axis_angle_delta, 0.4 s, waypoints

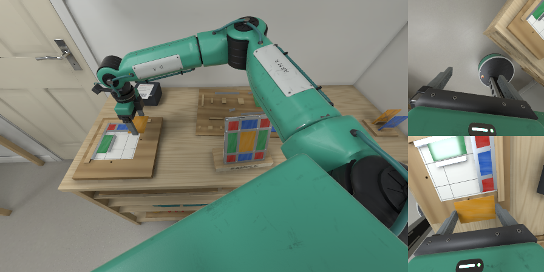R 610 -3 102, 0 0 -100, 89 -46 0, 89. L 384 402 274, 0 0 -100, 0 -100 0, 110. Base. Head -28 52. Camera 121 -33 549, 54 -29 -79, -47 -88 0

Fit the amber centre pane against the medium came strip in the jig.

right position: 0.0 7.9 -3.5; rotation: 0.01 0.09 1.00 0.5; gripper: 7.9
left position: 0.0 0.0 0.0
